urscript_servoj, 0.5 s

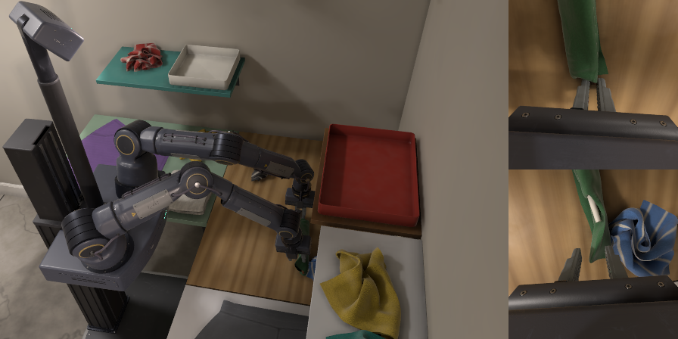R joints -34 87 -48 53 -133 -51 88, 644 15 821, 14 16 -98, 99 -6 14, 36. L joints -11 86 -55 52 -131 -57 59, 635 244 766, 3 -7 -100, -100 5 -3, 11. Torso joints 568. Base. Camera 681 -927 2154, -13 70 -70, 99 16 -2
servoj([-0.5869, 1.5123, -0.8395, 0.9229, -2.3170, -0.8824, 1.5403]) # right
rq_move(171) # right
servoj([-0.1913, 1.4960, -0.9674, 0.9139, -2.2845, -0.9863, 1.0316]) # left
rq_move(229) # left
set_torso([0.568])
set_base([0.000, 0.000, 0.0000])

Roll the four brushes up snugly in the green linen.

servoj([-0.5551, 1.5891, -0.8414, 0.8326, -2.3080, -0.8794, 1.5738]) # right
rq_move(178) # right
servoj([-0.1916, 1.4959, -0.9674, 0.9140, -2.2855, -0.9859, 1.0283]) # left
rq_move(237) # left
set_base([0.000, 0.000, 0.0001])
